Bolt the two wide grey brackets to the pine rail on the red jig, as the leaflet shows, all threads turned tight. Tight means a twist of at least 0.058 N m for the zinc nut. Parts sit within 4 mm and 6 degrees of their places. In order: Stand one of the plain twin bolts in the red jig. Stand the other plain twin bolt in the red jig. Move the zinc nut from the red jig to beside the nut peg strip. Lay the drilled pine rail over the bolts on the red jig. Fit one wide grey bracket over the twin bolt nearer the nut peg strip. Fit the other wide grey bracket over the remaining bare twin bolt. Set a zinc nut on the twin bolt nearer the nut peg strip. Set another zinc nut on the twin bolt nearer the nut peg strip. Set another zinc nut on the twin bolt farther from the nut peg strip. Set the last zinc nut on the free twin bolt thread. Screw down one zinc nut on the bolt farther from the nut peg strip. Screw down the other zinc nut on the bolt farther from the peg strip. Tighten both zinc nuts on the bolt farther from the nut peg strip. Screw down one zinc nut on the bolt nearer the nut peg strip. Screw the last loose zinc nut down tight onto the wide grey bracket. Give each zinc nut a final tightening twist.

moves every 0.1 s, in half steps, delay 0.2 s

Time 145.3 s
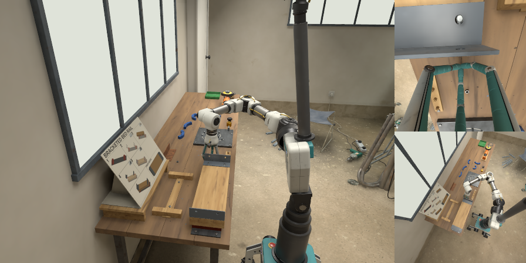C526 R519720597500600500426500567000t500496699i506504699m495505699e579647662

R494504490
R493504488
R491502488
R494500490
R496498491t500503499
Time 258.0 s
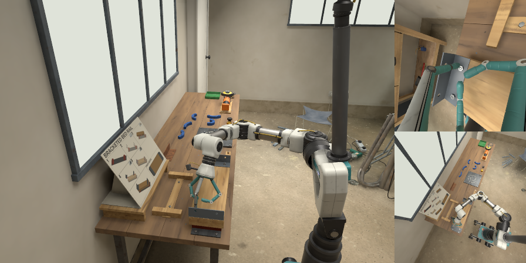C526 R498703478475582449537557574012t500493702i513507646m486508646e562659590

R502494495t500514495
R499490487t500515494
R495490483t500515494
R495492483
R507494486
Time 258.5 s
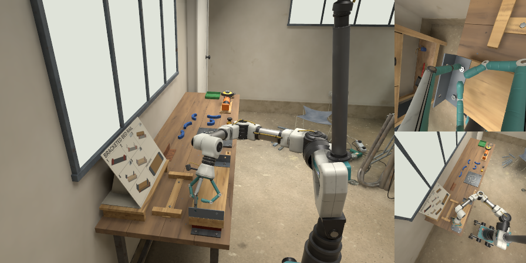C526 R497703477475582449537557574008t500500700i513507646m486508646e560659588

R522494489
R531496496t500503498
R533496506t500502499
R528498515t500500501
R521498520t500495503
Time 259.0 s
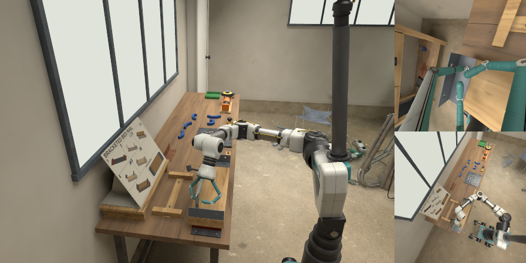C526 R499702475474582450537557574012t500507697i513507646m486508646e560658587

R514498514t500493503
Rt500494502
hold
hold
R497500488t500499500
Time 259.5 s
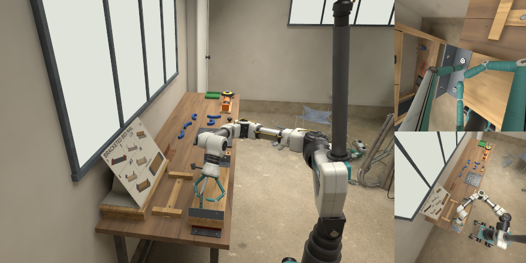C526 R503702478475583450537556574008t500501699i513507646m486508646e562659591

R491500482e491498489
R479500485e488498486
R471498497e492500490
R470500512e500506500
R477498524
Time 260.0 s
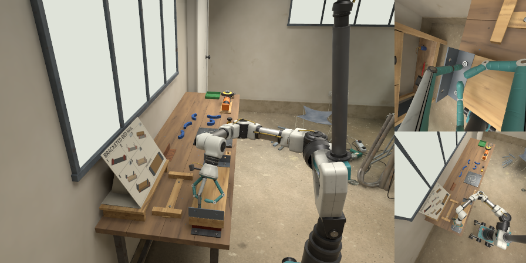C526 R500702476475583450537556574008t500500699i513507646m486508646e560658589

R492498533
R506500536500500500500t500504499
R525500529t500504499
R538498515t500505499
R543494489
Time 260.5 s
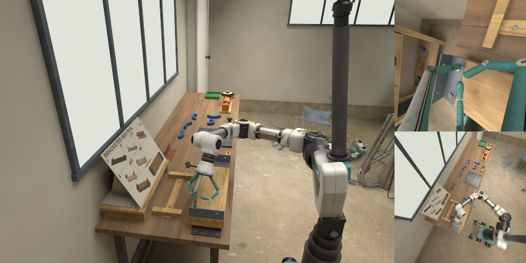C526 R498702483475583449537556574009t500498700i513507646m486508646e563659593

R534496467t500499500
R512500454t500499500
R490502454
R472500473
R467500492
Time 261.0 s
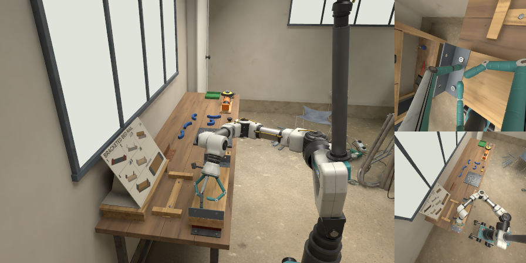C526 R503702478475583449537557574008t500500700i513507646m486508646e562658591

R470498512
R477498524
R490498534
R505500539
R525498531t500504499
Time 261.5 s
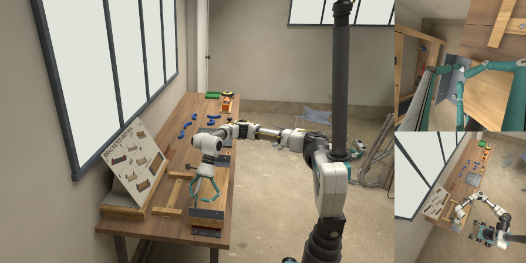C526 R496702479475583449537557574010t500497701i513507646m486508646e561659590

R540496514t500504499
R543494489
R535498469t500499500
R521500468t500499500
hold
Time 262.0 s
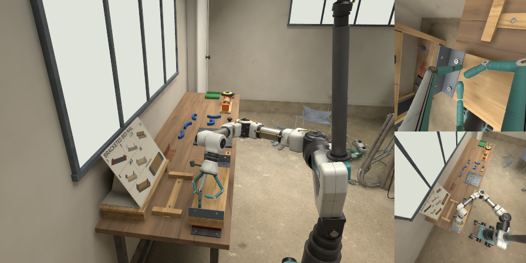C526 R503702482475582449537557574008t500501700i513507646m486508646e564659594

hold
hold
R493500492500482500500
R485502489500468500500
R477504492500470500500
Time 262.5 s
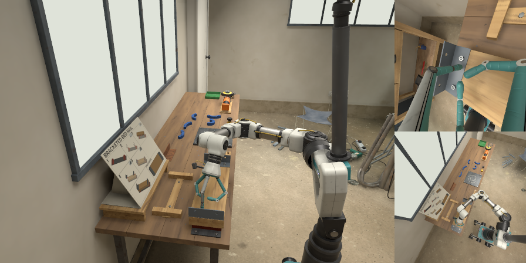C526 R504702479475583449537556574008t500500700i513507646m486508646e564659593

R476504499
R478502504
R480500504
R480500504
hold
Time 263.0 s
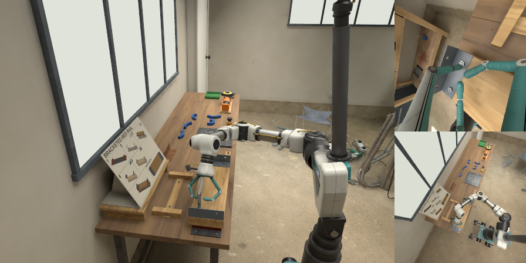C526 R501703478484583446525556579008t500501699i513507646m486508646e561662589

Rt500498501
R483500505
hold
Rt500497501
hold
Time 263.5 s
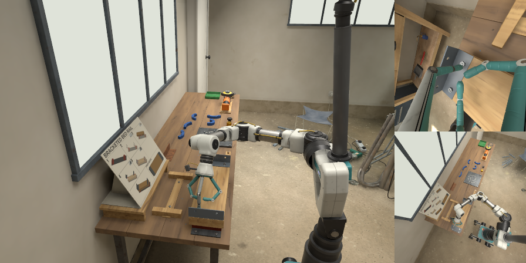C526 R500703478485583446525556579009t500501699i513507646m486508646e561662589

R483500505
R480500504t500496502
R479500502
R479500502
R481500501
